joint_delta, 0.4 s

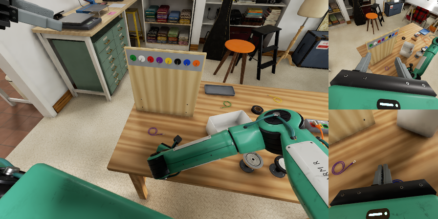R joints 76 -7 -123 101 -150 96 134, 483 90 40, 75 -13 -65, -17 -99 -1, 3. L joints 22 72 39 126 -77 90 5, 417 415 570, 76 -43 -49, -54 -84 -9, 65. Torso joints 643. Camera 130 30 684, 65 23 -73, 33 -94 0

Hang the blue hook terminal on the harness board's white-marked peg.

R554560562602497466494497 L496503478501542481589459
